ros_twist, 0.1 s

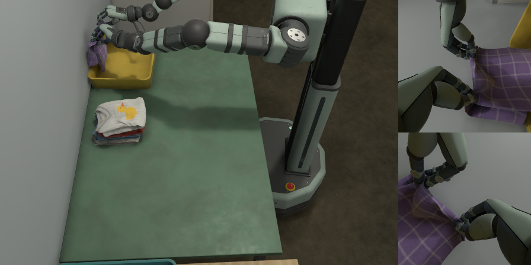R 793 -20 955, 77 10 -63, 60 20 77, 0, tips 18 37 103, 17 50 106, 3 44 105, -11 41 102. L 778 81 954, 78 4 -63, -45 73 -52, 0, tips 14 -30 105, 16 -42 105, 3 -40 106, -11 -38 102. Base. Camera 203 1219 1920, 10 -61 -79, -99 -15 -1

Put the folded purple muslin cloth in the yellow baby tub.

right_twist: {linear: {x: -0.032, y: 0.003, z: -0.054}, angular: {x: -0.01, y: 0.07, z: -0.03}}
right_gripper: {position: 0.000}
right_thumb: {thumb_x: 0.000, thumb_y: 0.000, thumb_z: 0.000}
right_index: {index_x: 0.000, index_y: 0.000, index_z: 0.000}
right_middle: {middle_x: 0.000, middle_y: 0.000, middle_z: 0.000}
right_ring: {ring_x: 0.000, ring_y: 0.000, ring_z: 0.000}
left_twist: {linear: {x: -0.037, y: -0.001, z: -0.047}, angular: {x: -0.02, y: 0.15, z: 0.00}}
left_gripper: {position: 0.000}
left_thumb: {thumb_x: 0.000, thumb_y: 0.000, thumb_z: 0.000}
left_index: {index_x: 0.000, index_y: 0.000, index_z: 0.000}
left_middle: {middle_x: 0.000, middle_y: 0.000, middle_z: 0.000}
left_ring: {ring_x: 0.000, ring_y: 0.000, ring_z: 0.000}
cmd_vel: {linear: {x: 0.000, y: 0.000}, angular: {z: 0.00}}
